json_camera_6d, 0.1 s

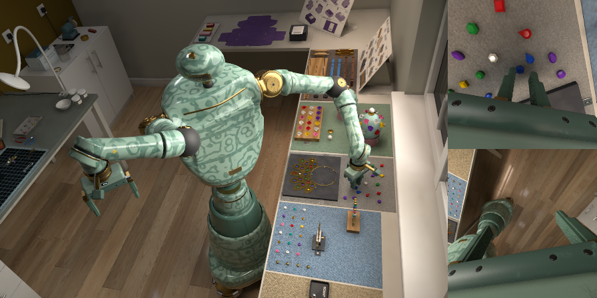R -313 156 1106, 16 71 68, -89 41 -21, 110. L 590 158 1698, 17 71 68, -81 49 -31, 24. Base. Camera 1397, -16 -71 -68
{"right": {"position": [-0.313, 0.156, 1.106], "rotation": [0.430, 0.570, -0.700, -0.888, 0.407, -0.214], "gripper": 0.110}, "left": {"position": [0.590, 0.158, 1.698], "rotation": [0.558, 0.503, -0.660, -0.813, 0.490, -0.313], "gripper": 0.024}, "base": [0.000, 0.000, 0.000]}

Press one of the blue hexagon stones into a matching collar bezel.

{"right": {"position": [-0.313, 0.156, 1.106], "rotation": [0.430, 0.570, -0.700, -0.888, 0.407, -0.214], "gripper": 0.110}, "left": {"position": [0.593, 0.156, 1.699], "rotation": [0.665, 0.432, -0.609, -0.728, 0.555, -0.402], "gripper": 0.024}, "base": [0.000, 0.000, 0.000]}
